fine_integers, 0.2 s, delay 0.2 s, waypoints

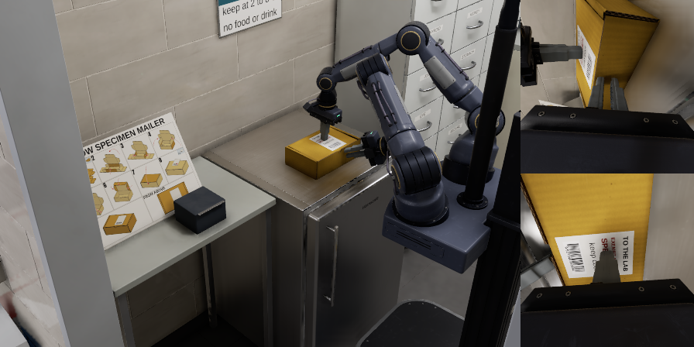R 552 -27 85, 3 0 -100, 100 -7 3, 0. L 444 -31 59, 88 25 -41, -39 -11 -91, 10. Base. Camera -597 1487 1122, 59 -61 -53, -73 -69 -2
55186,-2732,8464,22842,21301,290,0,44370,-3078,5871,-16638,12635,-8170,986,0,0,0

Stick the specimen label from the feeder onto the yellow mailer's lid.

49959,-2447,7864,22969,21427,1,47,44638,-3110,5926,-16629,12620,-8178,1072,2,-12,3
